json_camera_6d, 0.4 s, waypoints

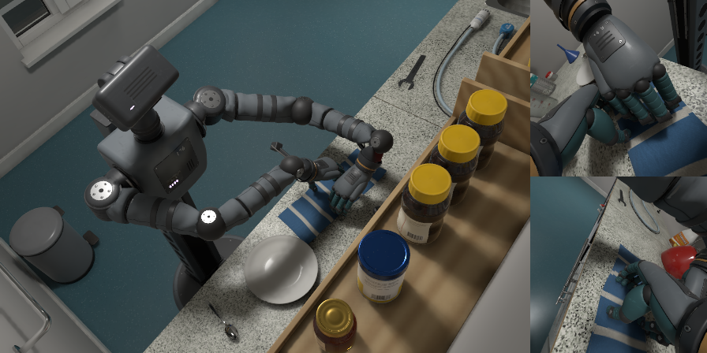R 174 16 1411, 15 55 82, 80 -56 22, 51, tips 15 14 124, 21 80 125, 4 80 125, -13 80 122, -28 82 109. L 230 67 1369, 11 57 81, 80 -53 26, 52, tips 15 -13 125, 21 -80 126, 4 -81 126, -12 -81 121, -28 -83 109. Camera 2136, -14 -56 -82
{"right": {"position": [0.174, 0.016, 1.411], "rotation": [-0.578, -0.625, 0.525, 0.802, -0.555, 0.221], "gripper": 0.051, "thumb": [0.015, 0.014, 0.124], "index": [0.021, 0.080, 0.125], "middle": [0.004, 0.080, 0.125], "ring": [-0.013, 0.080, 0.122], "little": [-0.028, 0.082, 0.109]}, "left": {"position": [0.230, 0.067, 1.369], "rotation": [-0.583, -0.625, 0.520, 0.805, -0.532, 0.262], "gripper": 0.052, "thumb": [0.015, -0.013, 0.125], "index": [0.021, -0.080, 0.126], "middle": [0.004, -0.081, 0.126], "ring": [-0.012, -0.081, 0.121], "little": [-0.028, -0.083, 0.109]}}

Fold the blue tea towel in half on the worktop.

{"right": {"position": [0.174, 0.020, 1.416], "rotation": [-0.577, -0.625, 0.525, 0.802, -0.555, 0.221], "gripper": 0.051, "thumb": [0.015, 0.014, 0.124], "index": [0.021, 0.080, 0.125], "middle": [0.004, 0.080, 0.125], "ring": [-0.013, 0.081, 0.122], "little": [-0.028, 0.082, 0.109]}, "left": {"position": [0.230, 0.068, 1.372], "rotation": [-0.582, -0.625, 0.520, 0.805, -0.532, 0.262], "gripper": 0.052, "thumb": [0.015, -0.013, 0.125], "index": [0.021, -0.080, 0.126], "middle": [0.004, -0.081, 0.125], "ring": [-0.012, -0.081, 0.121], "little": [-0.027, -0.082, 0.109]}}
